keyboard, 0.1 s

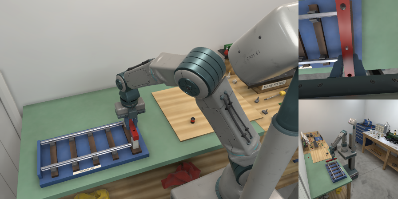R -83 721 723, 0 100 0, 94 0 34, 21. Camera 846, -1 63 78, 100 1 0

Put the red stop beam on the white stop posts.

> f3 x21
